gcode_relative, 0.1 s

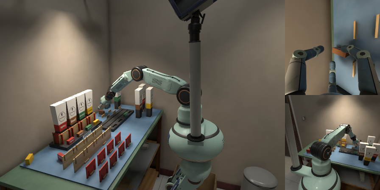R 763 -297 87, 60 -35 -72, -54 49 -69, 52, tips 0 -34 147, 29 17 147, -29 17 147. Base. Camera -99 1122 693, 31 -91 -29, -95 -32 1

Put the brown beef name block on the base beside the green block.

G91 G1 X-0.8 Y1.8 Z-5.9 A-1.8 B1.3 C1.6 S52.0
